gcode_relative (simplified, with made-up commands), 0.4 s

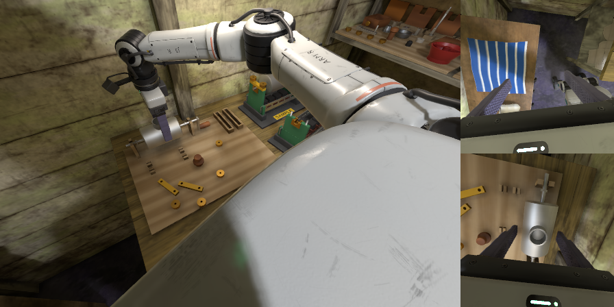R 623 -241 94, 10 -3 -99, 96 -24 11, 94. L 466 398 295, 0 0 -100, 0 -100 0, 128. Base. Head -46 50. Camera 124 -55 528, 45 -46 -77, -72 -70 0

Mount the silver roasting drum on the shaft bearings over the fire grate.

T1 G91 G1 X4.5 Y-1.4 Z-40.0
